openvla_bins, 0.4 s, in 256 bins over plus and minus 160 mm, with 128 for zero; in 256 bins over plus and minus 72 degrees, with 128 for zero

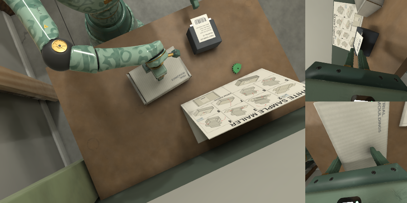R 7 -135 960, 1 10 99, 52 85 -9, 83. L 189 -422 999, 35 93 8, -7 -6 100, 14. Base. Camera 1051, 1 -9 -100

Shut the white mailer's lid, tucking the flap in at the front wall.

122 118 137 128 128 128 255 128 128 128 128 128 128 32 128 128 128
